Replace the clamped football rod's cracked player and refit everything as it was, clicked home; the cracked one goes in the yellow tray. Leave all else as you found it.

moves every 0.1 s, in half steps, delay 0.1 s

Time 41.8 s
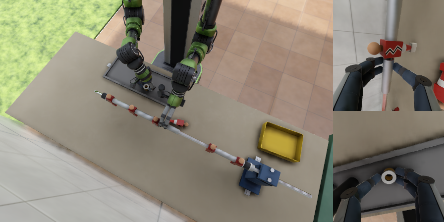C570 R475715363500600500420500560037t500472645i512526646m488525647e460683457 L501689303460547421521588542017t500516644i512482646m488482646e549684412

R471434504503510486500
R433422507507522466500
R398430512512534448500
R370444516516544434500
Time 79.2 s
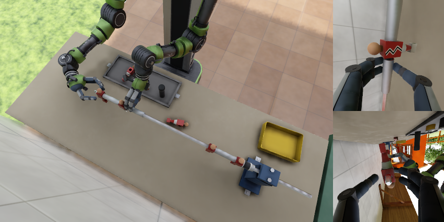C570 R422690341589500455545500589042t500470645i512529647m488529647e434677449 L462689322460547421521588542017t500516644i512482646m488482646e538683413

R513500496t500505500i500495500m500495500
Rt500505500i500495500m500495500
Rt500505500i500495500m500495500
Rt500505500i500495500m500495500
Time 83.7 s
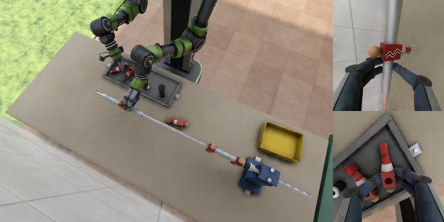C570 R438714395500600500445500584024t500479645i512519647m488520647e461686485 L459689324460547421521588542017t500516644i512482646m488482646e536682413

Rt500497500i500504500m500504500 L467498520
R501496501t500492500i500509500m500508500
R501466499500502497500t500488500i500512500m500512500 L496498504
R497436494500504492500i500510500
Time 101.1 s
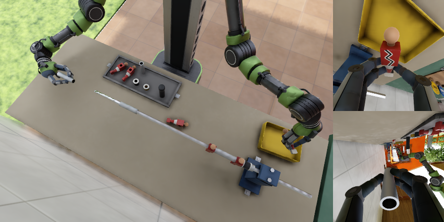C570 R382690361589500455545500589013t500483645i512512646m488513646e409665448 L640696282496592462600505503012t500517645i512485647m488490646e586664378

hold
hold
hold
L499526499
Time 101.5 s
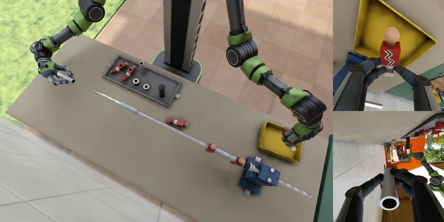C570 R382690361589500455545500589013t500483645i512512646m488513646e409665448 L641698284496594466600505503012t500517645i512485647m488490646e587663377

L496552498
L496572498
L497572500
Rt500512495i500494498 L499566501
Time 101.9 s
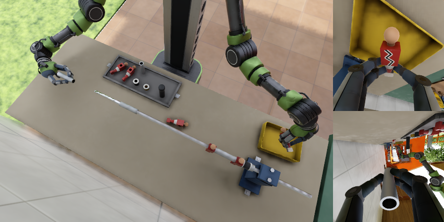C570 R382690361589500455545500589013t500483645i512512646m488513646e409665448 L640706283496594466600505503012t500517645i512485647m488490646e586664378

L498556504
L500536503
hold
Li500517492
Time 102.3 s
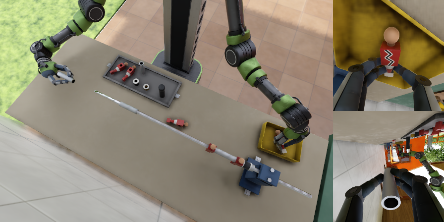C570 R382690361589500455545500589013t500483644i512512646m488514646e409665448 L640715283496594466600505503012t500517645i512485647m488490646e585665379

hold
hold
L500498503t500492497i500509497m500506498
L499500501t500499500i500500501m500501500
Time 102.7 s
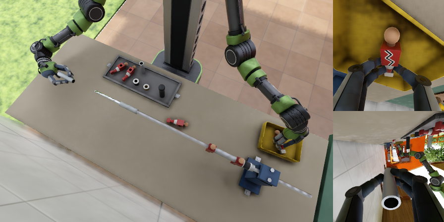C570 R382690361589500455545500589013t500483644i512513646m488514646e409665448 L640715283496594465600505503012t500517645i512485646m488490646e585665379

Lt500501500i500499500m500499500
Lt500502500i500497500m500497500
Lt500503499i500496499m500496499
L500494503t500507500i500492500m500487500
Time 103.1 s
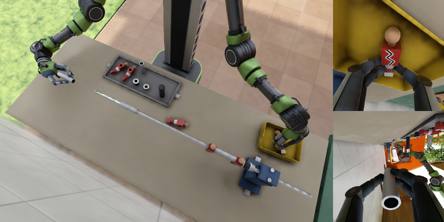C570 R382690361589500455545500589013t500483644i512513646m488514646e409665448 L640715283496594465600505503017t500520646i512483647m488488647e585665379

L500466503t500516500i500482500m500477500
L494434503500502500500i500484500
Rt500511496i500492497 L467414500499510501500t500508500i500490500m500489500
L432416497500522503500
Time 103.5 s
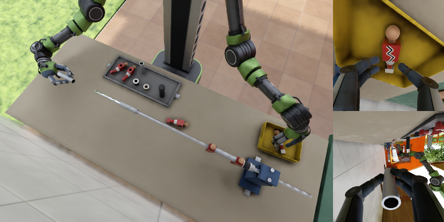C570 R382690361589500455545500589013t500483644i512512646m488514646e409665448 L640709283496594466600505502049t500534646i512468647m488468647e585665379

L393448495500534503500
L366480496501544501500
L348504503501548501500
L342510509500552503500
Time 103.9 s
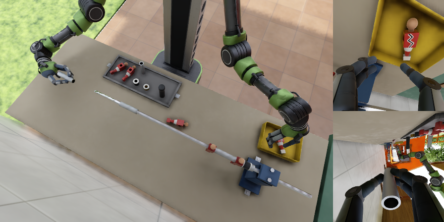C570 R382690361589500455545500589013t500483645i512512646m488514646e409665448 L622702282488594467598506483051t500535646i512466647m488466647e578669382

L343512521500554503500
L344510531499556501500
L345508538497556500500
L347506540497556500500
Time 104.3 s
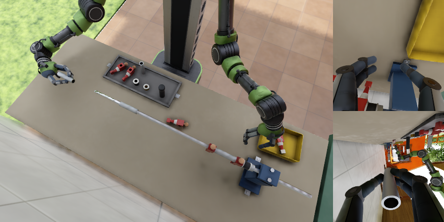C570 R382690361589500455545500589013t500483645i512512646m488514646e409665448 L596704285479594472589506454051t500535646i512466647m488466647e569676390

L347504540497556500500
L347504540499556501500
L345504541499558501500
L345504541500558500500
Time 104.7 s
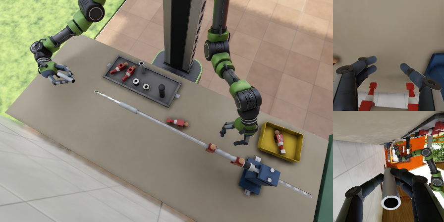C570 R382690361589500455545500589013t500483645i512512646m488514646e409665448 L570705292472594479570505428051t500535646i512466647m488466647e562680398

L345504541499558499500
L348504541499558499500
L349504549497560500500
L352500557497562500500
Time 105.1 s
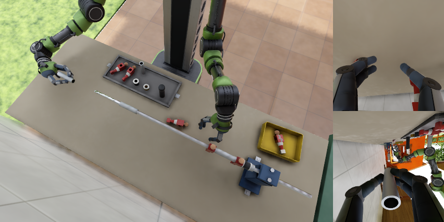C570 R382690361589500455545500589013t500483645i512512646m488514646e409665448 L544705298468594489542504409051t500535646i512466647m488466647e556682403

L358500567496562501500
L368498569494558500500
L391498565496550501500
L417498552496540501500
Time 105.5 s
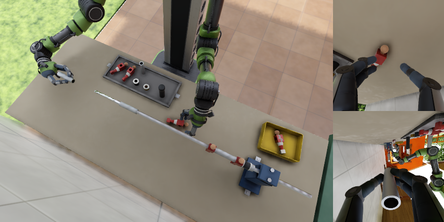C570 R382690361589500455545500589013t500483645i512512646m488514646e409665448 L520706309466594498509501400051t500535646i512466647m488466647e553683408

L452498533
L478500517499512501500
L493498507
hold
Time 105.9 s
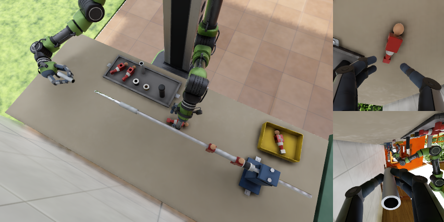C570 R381690361589500455545500589013t500483645i512512646m488514646e409665448 L512706315466594502495500400051t500535646i512466647m488466647e552684410

hold
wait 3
L504500499
hold
hold
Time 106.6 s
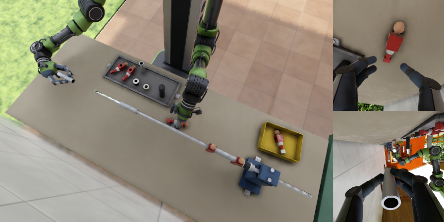C570 R381690361589500455545500589013t500483645i512512646m488514646e409665448 L512706314466594502494500400051t500535646i512466647m488466647e552684410

hold
hold
L504520502500504500500t500495500i500505500m500505500
L506540500500510500500
L508556500500512500500t500495500i500505500m500505500
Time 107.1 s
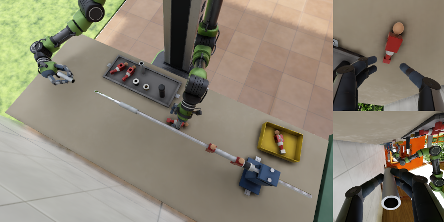C570 R381690361589500455545500589013t500483645i512512646m488514646e409665448 L512708314466594502492500400045t500531646i512469647m488469647e552684410

L507554499500512500500t500495500i500505500m500505500
L506538500500508500500t500495500i500505500m500505500
Lt500495500i500505500m500505500
Lt500495500i500505500m500505500
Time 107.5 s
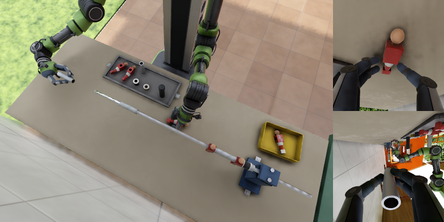C570 R382690361589500455545500589013t500483645i512512646m488514646e409665448 L513716314466594505487500401034t500526646i512475647m488475647e553684411

Lt500495500i500505500m500505500
Lt500495500i500505500m500505500
Lt500495500i500505500m500505500
Lt500495500i500505500m500505500
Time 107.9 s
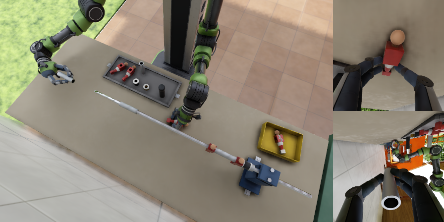C570 R381690361589500455545500589013t500483645i512512646m488514646e409665448 L513716314466594504487500401022t500520646i512480647m488481647e553684411

Lt500495500i500505500m500505500
Lt500499500i500501500m500505500
Lm500506500
Lm500506499
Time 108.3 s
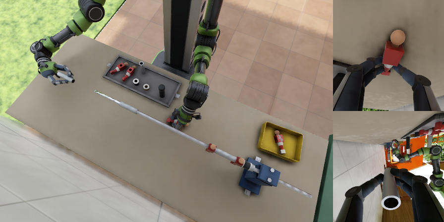C570 R381690361589500455545500589013t500483645i512512646m488514646e409665448 L513716314466594504487500401018t500518646i512482647m488485647e553684411

Lt500497499i500502499m500502499
Lt500491497i500507498m500504498
Lt500485494i500512496m500509496
Lt500482492i500515495m500513495
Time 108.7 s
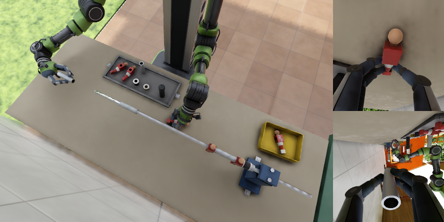C570 R381690361589500455545500589013t500483645i512512646m488514646e409665448 L513716314466594504487500401015t500516645i512483647m488487647e553684411

Li500515494m500513494
L505480509
L512448522t500485494
L514412542501498504500i500516494
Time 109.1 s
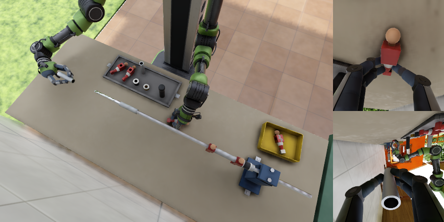C570 R381690361589500455545500589013t500483645i512512646m488514646e409665448 L513713315466594504487500401013t500515644i512482647m488487647e553684411

L511388563501492510500
L482384566503480524500
L434396552508464541500
L392410533513454559500
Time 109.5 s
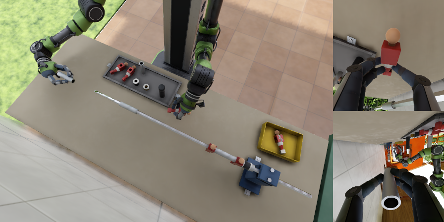C570 R382690361589500455545500589013t500483645i512512646m488514646e409665448 L511695325456590502497500400013t500515644i512482647m488487647e554685416

L372416520515450567500
L373412516518452573500
L385406516522456575500
L400402518526458576500
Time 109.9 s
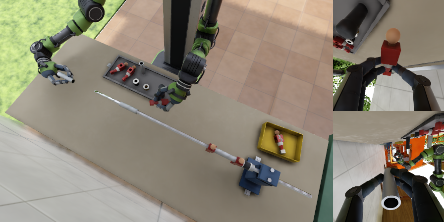C570 R381690361589500455545500589013t500483645i512512646m488514646e409665448 L489680327425566492522514403013t500515644i512482647m488487647e553685418

L409404519531462578500
L414410519533464578500
L417416519536466578500
L419420518538468577500
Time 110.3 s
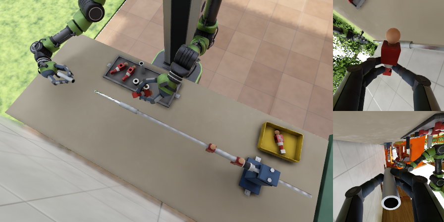C570 R381690361589500455545500589013t500483645i512512646m488514646e409665448 L473664330406531483530542414013t500515644i512482647m488487647e552686421

L421424518539468575500
L424430518542470575500
L426436519543472574500
L428440519546474574500
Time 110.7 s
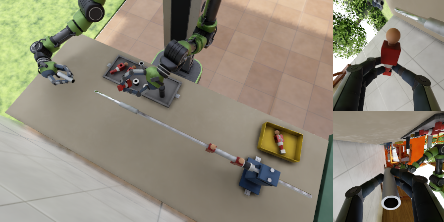C570 R381690361589500455545500589013t500483645i512512646m488514646e409665448 L460652332405495469519571432013t500515644i512482647m488487647e552686423

L430444518548476573500
L437452520551478573500
L447462522552482572500
Ri500491496m500489496 L456476526556484570500
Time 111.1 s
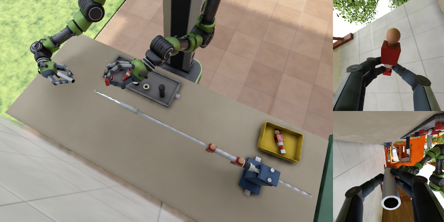C570 R381690361589500455545500589013t500483645i512512646m488514646e409665448 L448643335418469452492589456013t500515644i512482647m488487647e549686424

L462492529559488568500
L466506534562490565500
L466520537565492562500
L464532538568494560500
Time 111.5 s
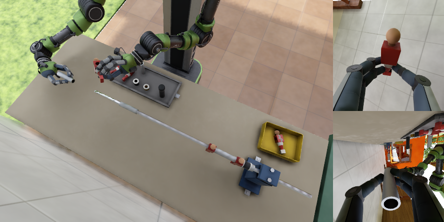C570 R381690361589500455545500589012t500483645i512512646m488514647e409665448 L442643340436461434460590486013t500515644i512482647m488487647e548686425

L463542539570494558500
L460552536571494557500t500486495m500514494
L460562534571494554500
L459572532574494551500
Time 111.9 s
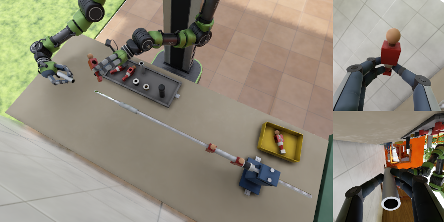C570 R381690361589500455545500589012t500483645i512512646m488514647e409665448 L435651345450472418432571517014t500515645i512483647m488487647e546686426

L458582531574492549500
L455594531577492546500
L452606533580492543500
L450618540580492540500
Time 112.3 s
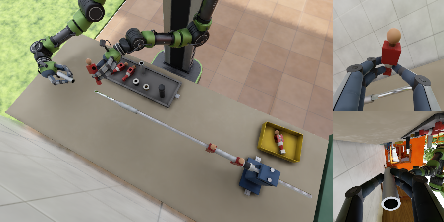C570 R381690361589500455545500589012t500483645i512512646m488514647e409665448 L428667350458498409416538538014t500516645i512483647m488487647e543685426

L448626553582492536500
L446622544575492532500
L444612519564494525500
L448592482544496519500
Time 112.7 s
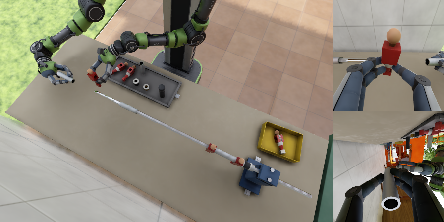C570 R381690361589500455545500589012t500483645i512512646m488514647e409665448 L419688356460529413410503543014t500516645i512483647m488487647e538684425

L458566454526498511500
L473538449
L487516465
hold
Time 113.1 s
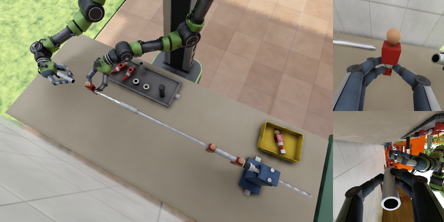C570 R381690361589500454546500589012t500483645i512512646m488514647e409665448 L412697349459537416409494541014t500516645i512483647m488487647e531682421

hold
hold
hold
L512500495497498497500
L522500491496496496500
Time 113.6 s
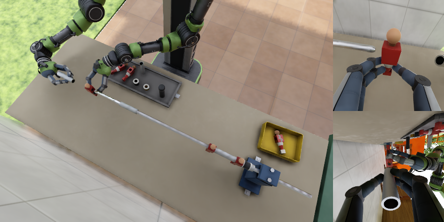C570 R381690361589500455545500589012t500483645i512512646m488514647e409665448 L412697349459537416409494542014t500516645i512483647m488487647e531682421

L529500487496496496500
L533498486
L543498479499498499500
L556500473
